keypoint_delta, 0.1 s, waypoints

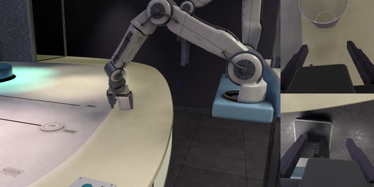R 214 166 1240, 0 100 0, 34 0 94, 80. L -82 365 1164, 8 79 61, 99 -1 -11, 80. Camera 1359, 0 25 97, 100 -1 0

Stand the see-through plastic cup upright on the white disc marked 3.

R500500500 L501503510500499500500497503
